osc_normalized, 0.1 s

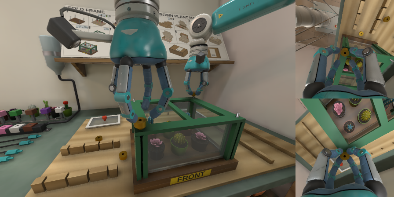R 487 -279 1023, -9 4 -99, 98 19 -9, 17, tips 0 -15 123, 15 0 123, 0 15 123, -15 0 123. L 329 -44 1040, -1 0 -100, 54 84 0, 37, tips 0 25 123, 25 0 123, 0 -25 123, -25 0 123. Base. Camera 168 -21 1109, 93 -22 -29, -23 -97 0

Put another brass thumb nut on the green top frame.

[0.000, 0.000, -0.006, -0.002, -0.006, 0.000, 0.97, 0.000, 0.000, 0.000, 0.000, 0.000, 0.000, 0.000, 0.000, 0.000, 0.000, 0.000, 0.000, 0.000, 0.000, 0.000, 0.000, 0.000, 0.000, 0.41, 0.000, 0.000, 0.000, 0.000, 0.000, 0.000, 0.000, 0.000, 0.000, 0.000, 0.000, 0.000, 0.000, 0.000, 0.000]
